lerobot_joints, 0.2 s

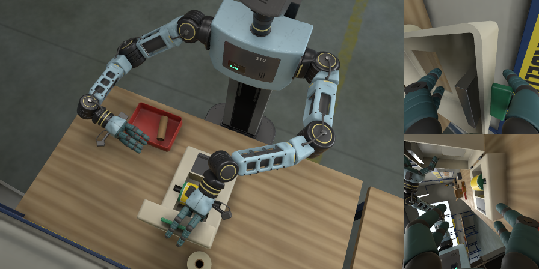R joints 26 53 -11 86 -57 84 -68, 501 -248 211, 13 94 -32, -13 -30 -94, 85, tips 18 -51 131, 19 50 131, -19 50 131, -19 -51 131. L joints 93 14 -79 66 -130 58 47, 729 15 323, 81 -19 -55, 54 -12 84, 106, tips 18 61 130, 19 -60 131, -19 -60 131, -19 68 129. Torso joints 677. Base. Camera 864 110 1315, -39 -15 -91, -38 92 2
{"right_j1.pos": 25.5, "right_j2.pos": 52.7, "right_j3.pos": -11.1, "right_j4.pos": 86.2, "right_j5.pos": -56.8, "right_j6.pos": 83.6, "right_j7.pos": -67.6, "right_grip.pos": 76, "right_thumb_x.pos": 18.5, "right_thumb_y.pos": -51.1, "right_thumb_z.pos": 131.1, "right_index_x.pos": 18.6, "right_index_y.pos": 50.5, "right_index_z.pos": 131.0, "right_middle_x.pos": -18.6, "right_middle_y.pos": 50.3, "right_middle_z.pos": 131.4, "right_ring_x.pos": -18.6, "right_ring_y.pos": -51.0, "right_ring_z.pos": 131.3, "left_j1.pos": 92.9, "left_j2.pos": 14.2, "left_j3.pos": -79.0, "left_j4.pos": 66.3, "left_j5.pos": -130.3, "left_j6.pos": 58.2, "left_j7.pos": 46.8, "left_grip.pos": 94, "left_thumb_x.pos": 18.4, "left_thumb_y.pos": 61.5, "left_thumb_z.pos": 130.3, "left_index_x.pos": 18.6, "left_index_y.pos": -60.3, "left_index_z.pos": 131.2, "left_middle_x.pos": -18.6, "left_middle_y.pos": -60.4, "left_middle_z.pos": 131.3, "left_ring_x.pos": -18.6, "left_ring_y.pos": 67.7, "left_ring_z.pos": 128.6, "t1.pos": 677.5, "forward.pos": 0.0, "left.pos": 0.0, "turn_left.pos": 0.0}

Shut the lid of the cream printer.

{"right_j1.pos": 25.9, "right_j2.pos": 52.5, "right_j3.pos": -11.3, "right_j4.pos": 85.7, "right_j5.pos": -56.9, "right_j6.pos": 83.8, "right_j7.pos": -67.6, "right_grip.pos": 76, "right_thumb_x.pos": 18.5, "right_thumb_y.pos": -50.9, "right_thumb_z.pos": 131.1, "right_index_x.pos": 18.6, "right_index_y.pos": 50.7, "right_index_z.pos": 131.1, "right_middle_x.pos": -18.6, "right_middle_y.pos": 51.4, "right_middle_z.pos": 131.3, "right_ring_x.pos": -18.6, "right_ring_y.pos": -51.6, "right_ring_z.pos": 131.3, "left_j1.pos": 93.4, "left_j2.pos": 20.7, "left_j3.pos": -79.6, "left_j4.pos": 86.9, "left_j5.pos": -133.5, "left_j6.pos": 70.7, "left_j7.pos": 59.5, "left_grip.pos": 93, "left_thumb_x.pos": 18.4, "left_thumb_y.pos": 60.0, "left_thumb_z.pos": 130.8, "left_index_x.pos": 18.6, "left_index_y.pos": -60.2, "left_index_z.pos": 131.3, "left_middle_x.pos": -18.6, "left_middle_y.pos": -60.3, "left_middle_z.pos": 131.4, "left_ring_x.pos": -18.6, "left_ring_y.pos": 54.7, "left_ring_z.pos": 132.6, "t1.pos": 677.0, "forward.pos": -0.1, "left.pos": -0.1, "turn_left.pos": 0.0}
